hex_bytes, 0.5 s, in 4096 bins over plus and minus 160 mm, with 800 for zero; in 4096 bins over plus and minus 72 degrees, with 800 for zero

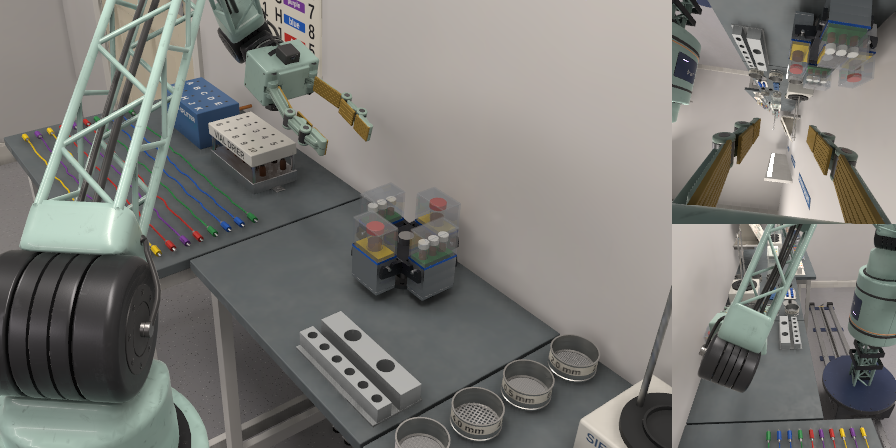R 11 615 1251, 56 26 -79, 82 0 58, 86. Camera 913, 0 54 84, 100 -1 0

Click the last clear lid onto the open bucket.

done
